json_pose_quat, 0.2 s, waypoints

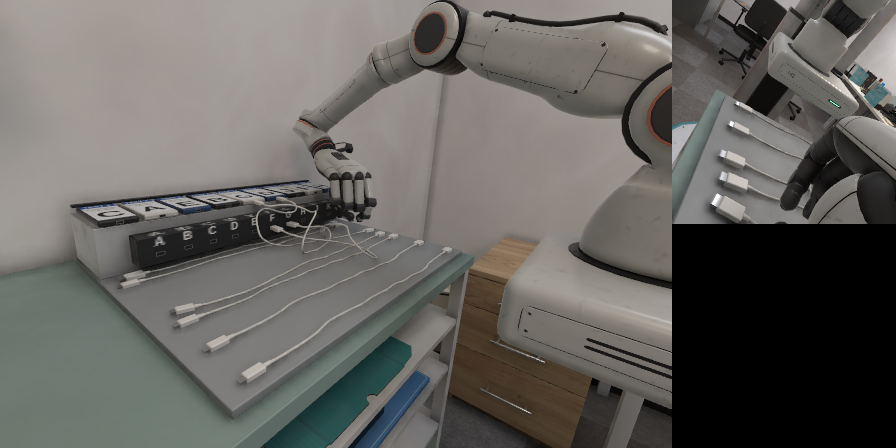R 584 -81 44, -21 6 -98, -94 25 21, 4, tips 25 48 155, 25 85 157, 9 62 105, -14 57 93, -30 56 85. Base. Camera 122 546 254, 62 -74 -27, -76 -65 5
{"arm": {"position": [0.584, -0.081, 0.044], "rotation": [0.065, 0.606, -0.788, -0.086], "gripper": 0.004, "thumb": [0.025, 0.048, 0.155], "index": [0.025, 0.085, 0.157], "middle": [0.009, 0.062, 0.105], "ring": [-0.014, 0.057, 0.093], "little": [-0.030, 0.056, 0.085]}, "base": [0.000, 0.000, 0.000]}

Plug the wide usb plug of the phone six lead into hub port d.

{"arm": {"position": [0.582, -0.090, 0.033], "rotation": [0.067, 0.619, -0.778, -0.085], "little": [-0.030, 0.055, 0.085]}}
